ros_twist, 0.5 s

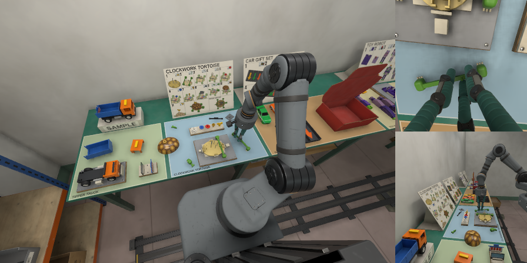R 431 -190 28, 0 0 -100, 67 75 0, 21. Base. Head -13 54. Camera 11 152 767, 57 -14 -81, -23 -97 0

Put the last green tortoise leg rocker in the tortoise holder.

twist: {linear: {x: 0.000, y: 0.000, z: 0.001}, angular: {x: 0.00, y: 0.00, z: 0.00}}
gripper: {position: 0.010}
cmd_vel: {linear: {x: 0.000, y: 0.000}, angular: {z: 0.000}}
head: {pan: 0.00, tilt: 0.00}
